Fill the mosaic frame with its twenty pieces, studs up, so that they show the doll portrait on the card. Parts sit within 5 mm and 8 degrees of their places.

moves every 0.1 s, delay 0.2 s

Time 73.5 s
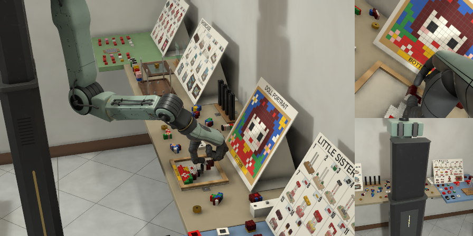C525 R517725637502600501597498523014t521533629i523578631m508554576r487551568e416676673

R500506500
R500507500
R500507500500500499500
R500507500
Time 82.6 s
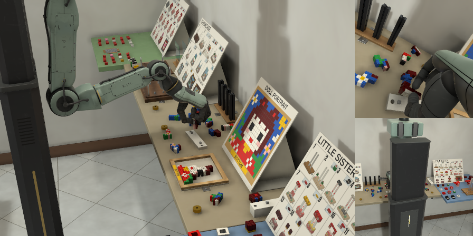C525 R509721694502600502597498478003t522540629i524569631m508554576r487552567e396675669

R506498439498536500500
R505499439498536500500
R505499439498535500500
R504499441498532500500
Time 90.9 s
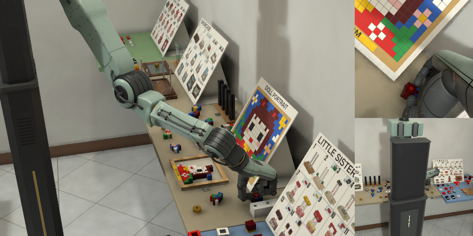C525 R551732594502600501593498536013t522532630i523577631m508552590r487549580e460655633

Rt500507498i501493498
R500493500i501493498m500500496r500500496
R499486500m500500496r500500497
R495478501m500500496r500500497
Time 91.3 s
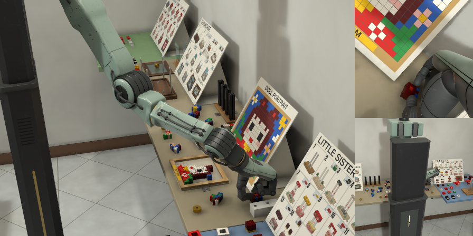C525 R551731594502600501593498536013t523533629i523577631m508552586r487549576e460655633

R490474502m500500496r500501497
R479478505500501500500
R468487510501502501500m500500496r500501497
R461496519501504501500
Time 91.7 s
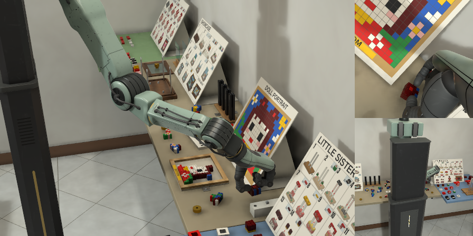C525 R547721594502600500593498535013t522533629i523577631m508552581r487549572e454660637

R458502528501505501500m500501497r500501497
R461506538501505501500
R469507544501505501500
R479506546501505501500
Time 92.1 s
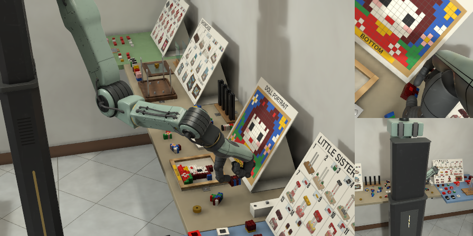C525 R530720605502600501596498529013t522533630i523577631m508553577r487551569e437671652

R487503544502504501500
R493502539502503500500
R497502532501502500500
R499505522
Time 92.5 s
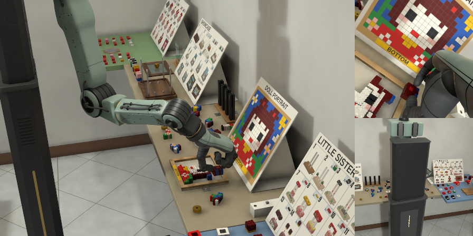C525 R522722625502600502597498522013t522533630i523577631m508553576r487551568e425675665

R500508512
R500507504
hold
hold
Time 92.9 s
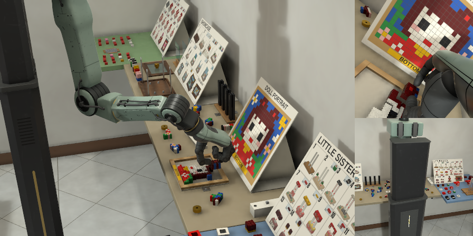C525 R522724633501600503598498521013t522533630i523577631m508553576r487551568e422676668

hold
hold
R500501499501501500500
R500503499
R500504499
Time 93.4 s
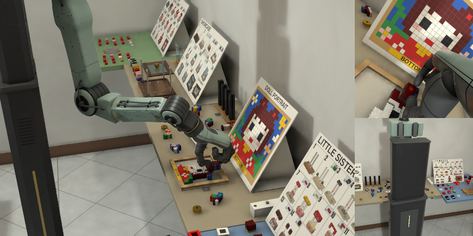C525 R522725633501600503598498521013t522533630i523577631m508553576r487551568e422676668

R500505500
R500505500
R498504500
R497502499
